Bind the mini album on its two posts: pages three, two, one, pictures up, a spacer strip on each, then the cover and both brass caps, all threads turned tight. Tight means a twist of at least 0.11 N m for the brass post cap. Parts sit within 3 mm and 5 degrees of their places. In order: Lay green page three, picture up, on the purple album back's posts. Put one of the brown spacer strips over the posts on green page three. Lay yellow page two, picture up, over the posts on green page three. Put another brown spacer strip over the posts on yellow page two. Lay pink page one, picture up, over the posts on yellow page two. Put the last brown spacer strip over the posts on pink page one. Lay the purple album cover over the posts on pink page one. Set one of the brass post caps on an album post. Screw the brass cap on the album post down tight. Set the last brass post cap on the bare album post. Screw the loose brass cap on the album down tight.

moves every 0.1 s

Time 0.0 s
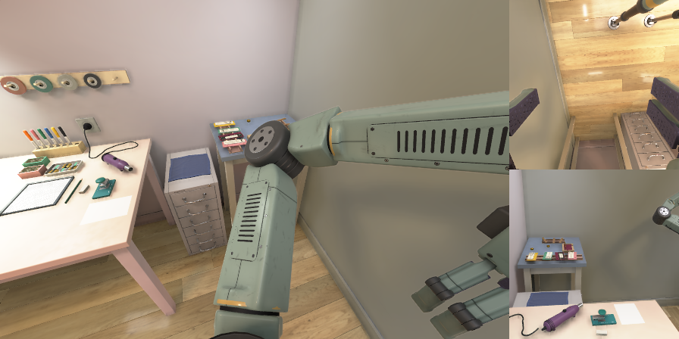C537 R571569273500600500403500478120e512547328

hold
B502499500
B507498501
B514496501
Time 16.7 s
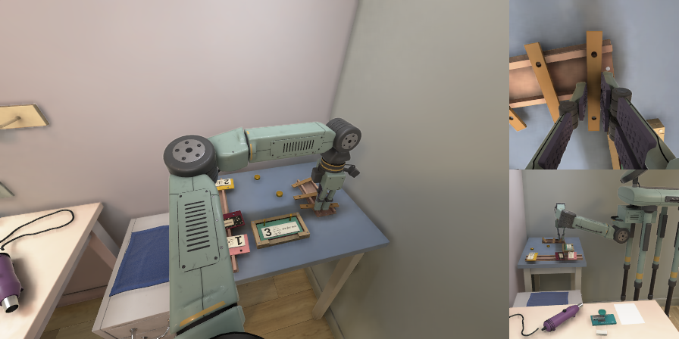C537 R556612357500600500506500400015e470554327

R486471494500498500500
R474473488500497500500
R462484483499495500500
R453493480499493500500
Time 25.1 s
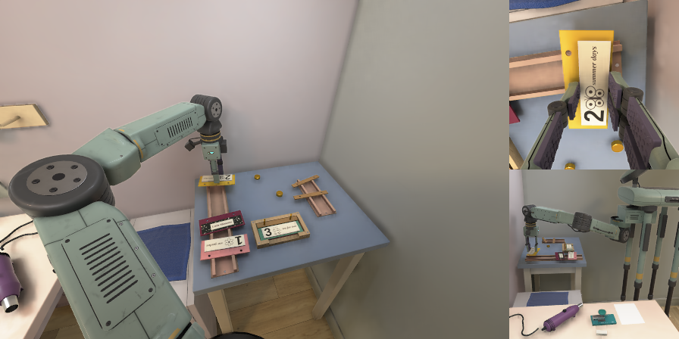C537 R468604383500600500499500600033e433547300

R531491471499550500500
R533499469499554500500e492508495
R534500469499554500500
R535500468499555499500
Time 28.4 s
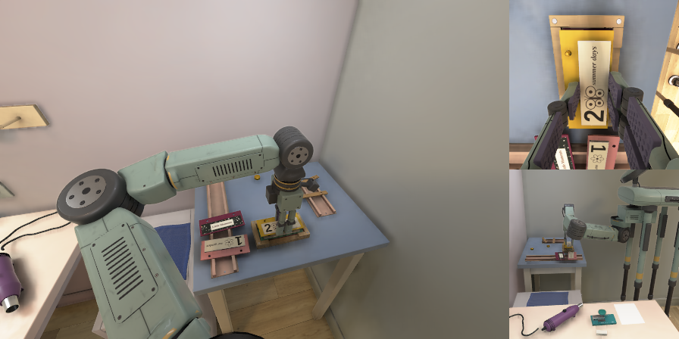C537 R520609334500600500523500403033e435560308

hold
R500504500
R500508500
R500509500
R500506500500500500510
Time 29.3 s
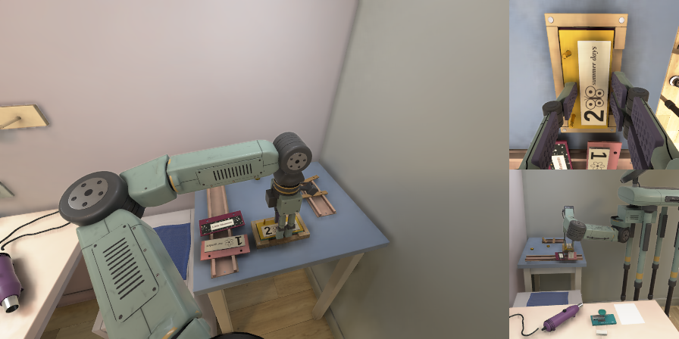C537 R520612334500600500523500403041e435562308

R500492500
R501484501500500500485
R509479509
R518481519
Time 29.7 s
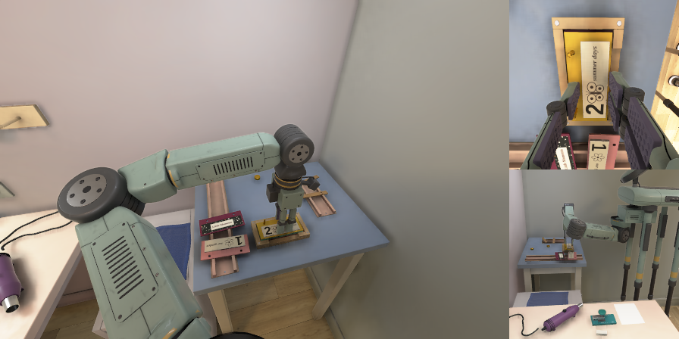C537 R522607336500600500523500403031e437559309

R527488529
R533496535
R536500538
R536501538
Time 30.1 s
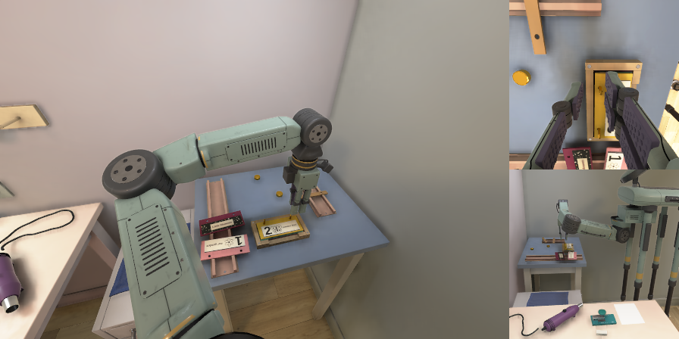C537 R534604349499600499523499403026e450556319

R537501539
R536502539
R535502537
R531502533502500499500
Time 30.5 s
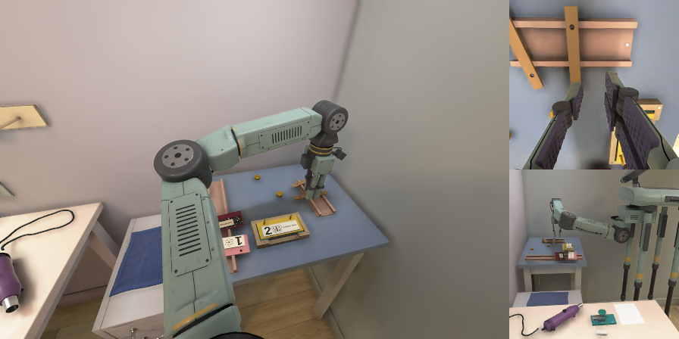C537 R549604364499600498523499403026e468556328

R523501525
R515500517
R507500509
hold
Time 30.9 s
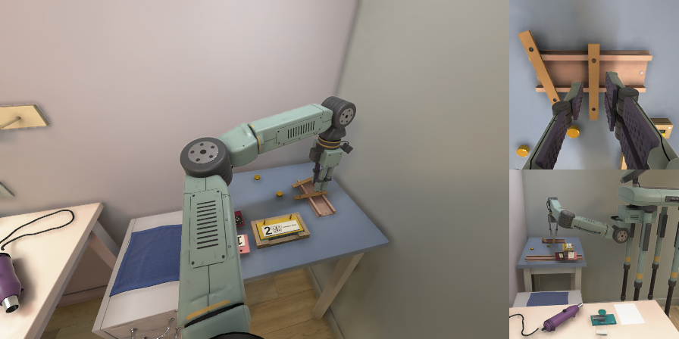C537 R556604372500600500523500403026e477557330

R500501500
hold
hold
hold
R497505499
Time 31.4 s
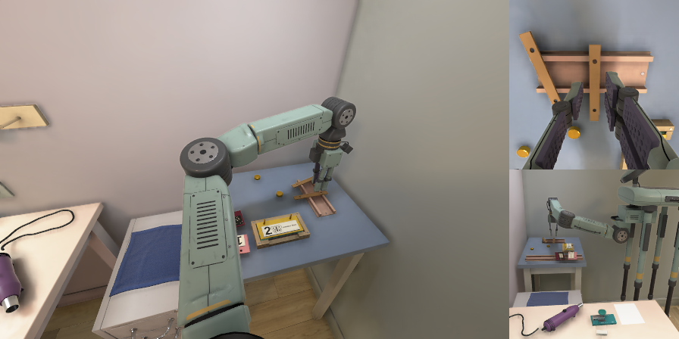C537 R556604372500600500523500403026e477557330

R493511498
R491516498
R491517498
R494515498
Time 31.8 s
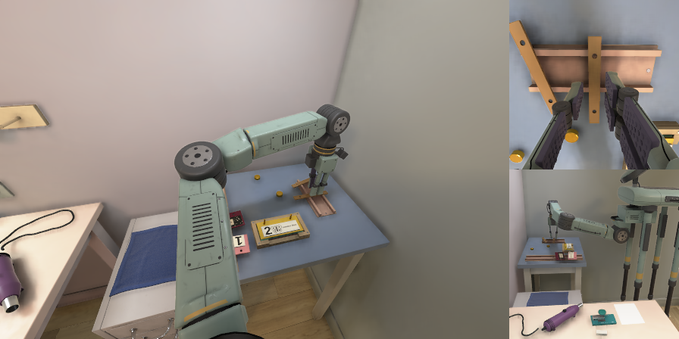C537 R553609371500600500523500403026e473559330

R496512499
R499509499
R500508500
R500505500
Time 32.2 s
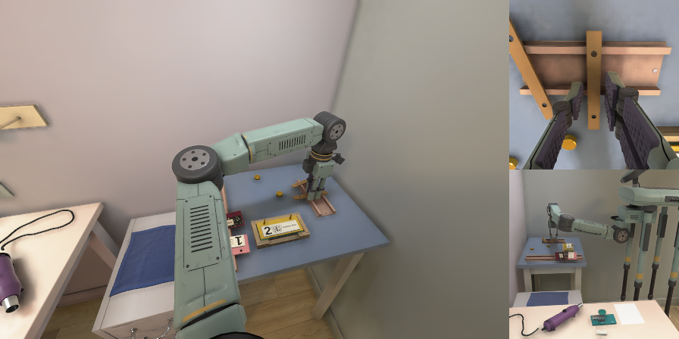C537 R552614371500600500523500403026e472561330

R500502500
R500501500500500500490
R500501500500500500482
hold
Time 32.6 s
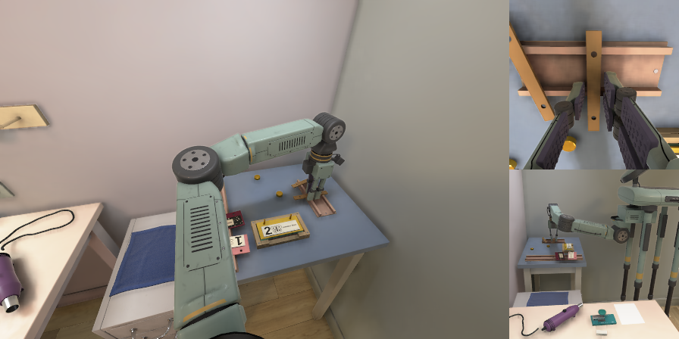C537 R552614371500600500523500403019e472562330

hold
hold
hold
R500499500
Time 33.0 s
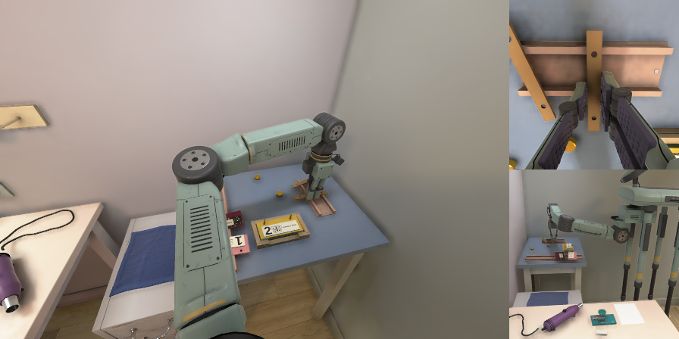C537 R552615371500600500523500403015e472562330

R500492500
R499482499
R491472492e492490495
R481470483
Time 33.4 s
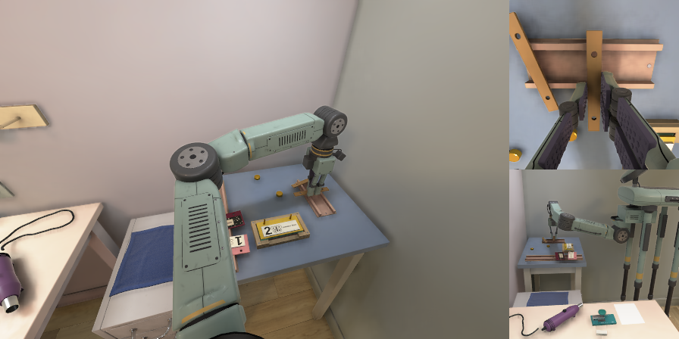C537 R552610370500600500523500403015e471559329

R470479473
R462490466
R458497463
R458498462
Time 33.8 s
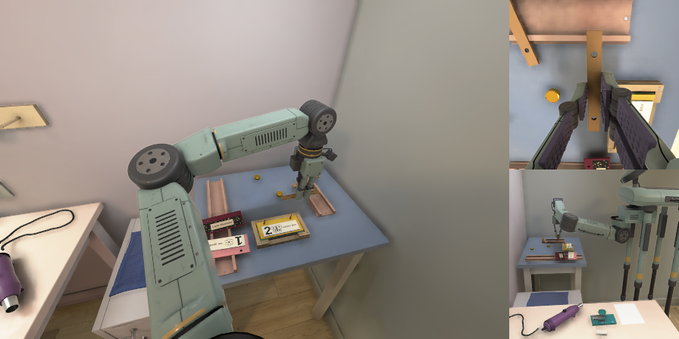C537 R536602357501600501523501403015e454556321

R460499463
R463499466
R472502475
R481505482
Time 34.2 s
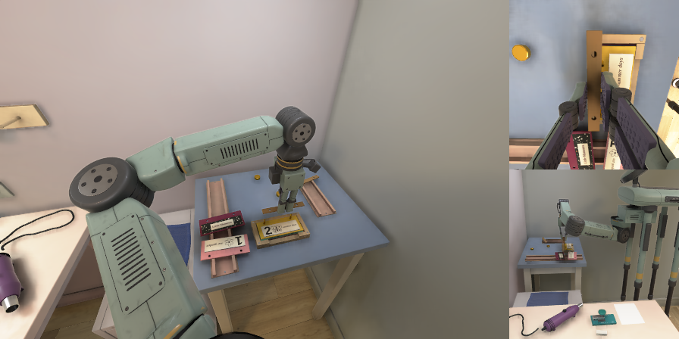C537 R523601345501600501523501403015e439557310

R490509490
R496510496
R499508500
hold
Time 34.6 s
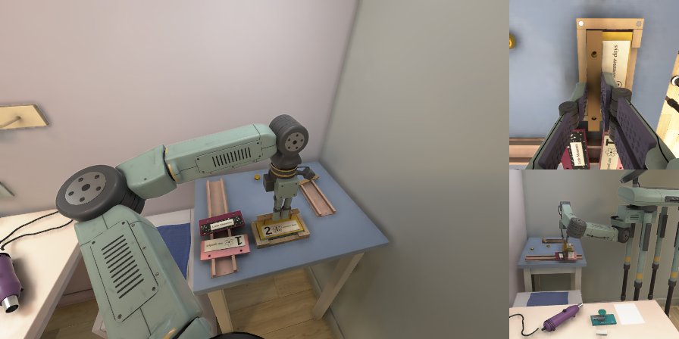C537 R519605341500600500523500403015e436558308

hold
hold
R500501499
R500503499
R500506500
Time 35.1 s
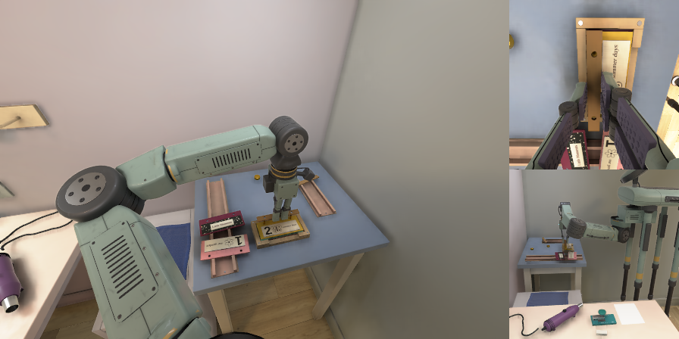C537 R519606341500600500523500403015e436559308

R500507500
R500507500
R500506500
R500504501
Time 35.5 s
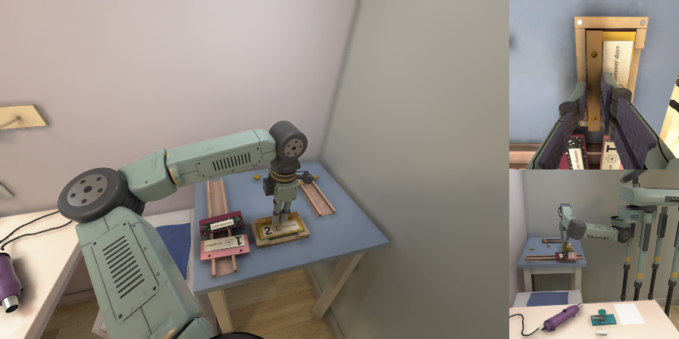C537 R519608341500600500523500403015e436560308

R500502501
R500502501
R500502500
hold
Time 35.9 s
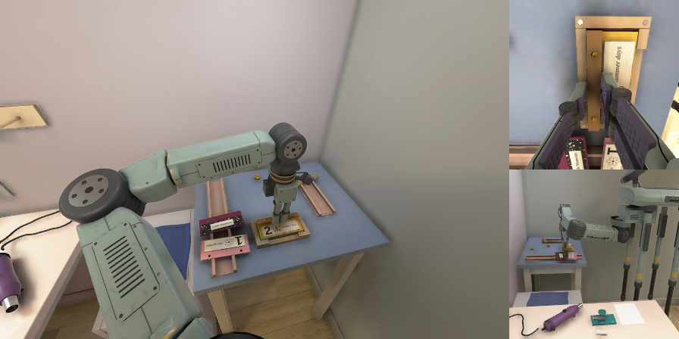C537 R519609341500600500523500403015e435561308

hold
hold
R500502500
R500504500
R500504500
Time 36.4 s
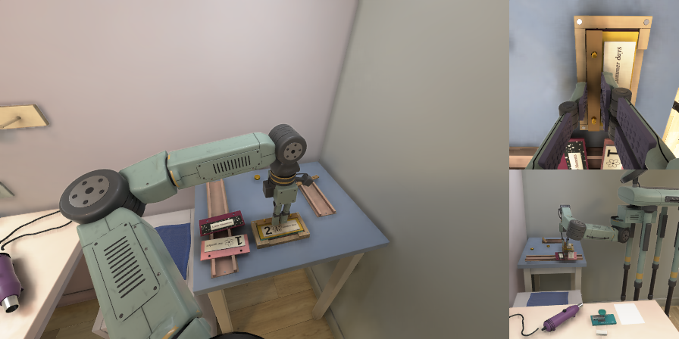C537 R519611341500600500523500403015e435561308

R500503500500500500510
R500502500500500500508
hold
hold
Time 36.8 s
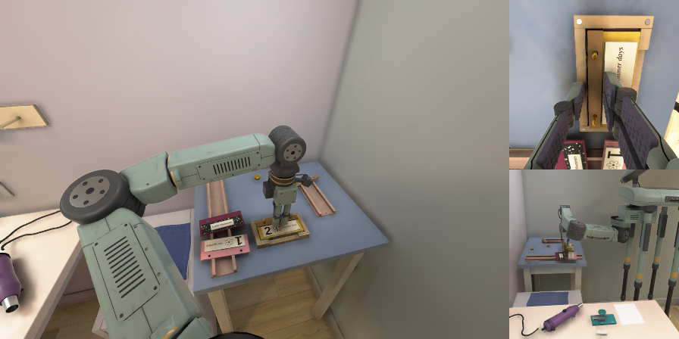C537 R519611341500600500523500403023e435561308

R500499500
R500491500
R499483500500497500521
R492481497500483500500
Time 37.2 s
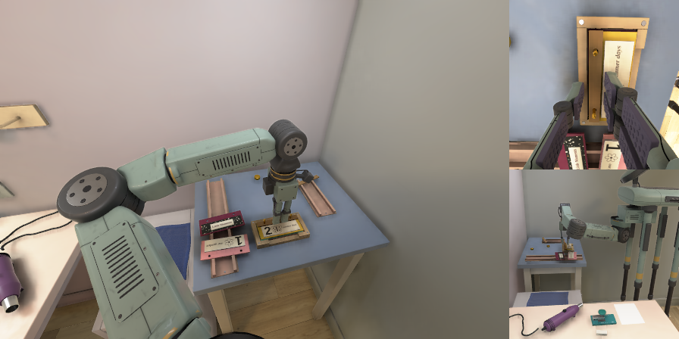C537 R519608341500600500524500403024e436559308

R484484493500468500500e489486483
R477490490500455500500e484485476
R475496489500448500500
R474500489499446500500
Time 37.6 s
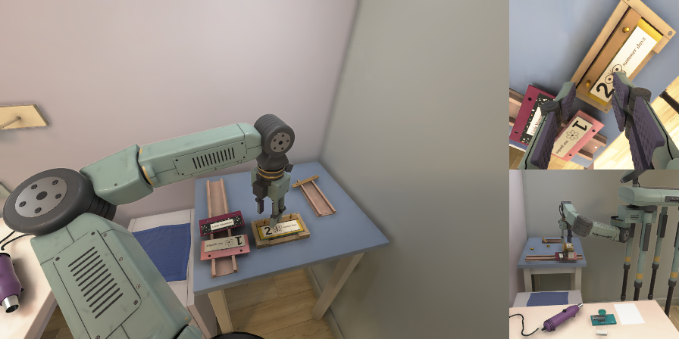C537 R509603337500600501580500439044e430553299

R473500488499445500500
R474500489500446500500
R474500489500445500500e485496471
R475500489499446500500e485501473
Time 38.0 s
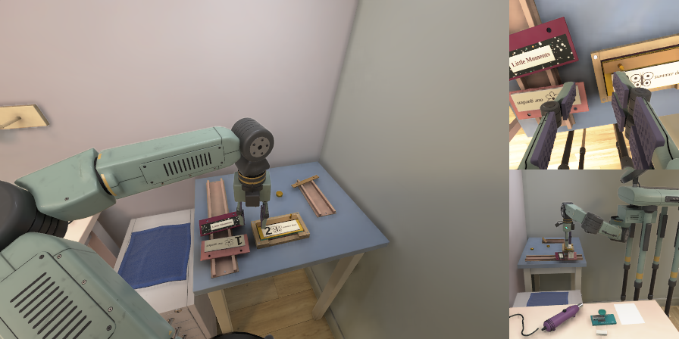C537 R499603332500600500599500512044e423547286

R474500489499446500500e487498471
R474499488500446501500e487500471
R475499488500446500500e489499470
R474500489500445500500e488505471
